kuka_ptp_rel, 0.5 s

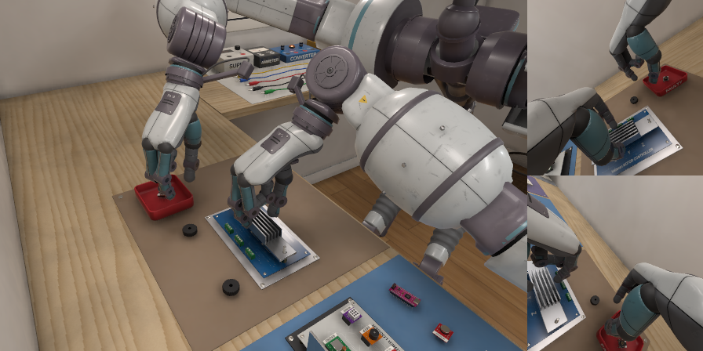R joints -21 116 61 123 76 -56 48, 697 -231 934, 0 0 -100, 96 29 1, 22, tips 21 28 154, 23 87 155, 8 55 93. L joints 113 25 -69 124 49 -100 74, 638 -84 912, 2 -2 -100, -98 22 -2, 19, tips 22 -30 153, 23 -84 155, 9 -56 79. Torso joints 275. Camera 985 247 1322, -60 -56 -57, -69 72 2

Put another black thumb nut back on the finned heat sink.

R: PTP_REL {A1 -2.76, A2 5.67, A3 0.65, A4 -0.65, A5 -6.15, A6 -1.18, A7 11.86}
R: GRIP(22.3)
L: PTP_REL {A1 0.31, A2 5.50, A3 3.56, A4 -9.04, A5 7.88, A6 14.66, A7 -24.89}
L: GRIP(23.6)
L: SET_thumb({thumb_x -0.1, thumb_y 1.5, thumb_z 0.0})
L: SET_index({index_x -0.1, index_y -3.7, index_z 0.0})
L: SET_middle({middle_x 0.0, middle_y 1.2, middle_z 12.3})
